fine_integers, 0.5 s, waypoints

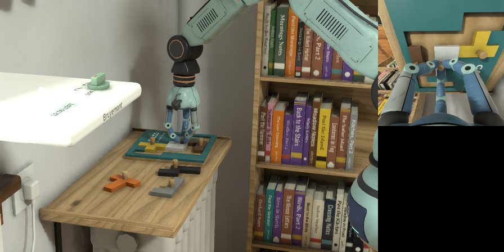R 464 -292 877, 2 3 -100, 74 -67 0, 8, tips 0 -12 146, 11 6 146, -10 6 146. Camera 447 1364 1443, 0 -95 -31, -100 0 1
46448,-29200,87671,-28566,-12697,-470,824,0,-1235,14574,1074,571,14609,-1044,562,14558

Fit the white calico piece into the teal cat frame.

46463,-29200,87560,-28571,-12700,-475,1915,0,-1721,14576,1547,835,14623,-1527,819,14585
